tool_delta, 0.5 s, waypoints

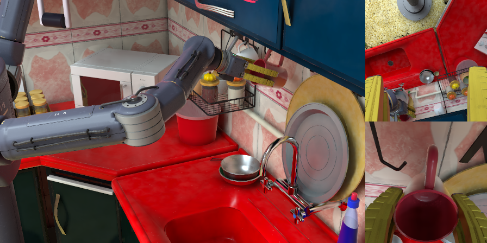R 239 520 1433, 86 38 34, 37 0 -93, 70. L -223 214 1519, 0 100 0, -18 0 98, 110. Camera 967, -1 42 91, 100 2 0

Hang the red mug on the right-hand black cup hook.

R497469509500501500491 L500500500
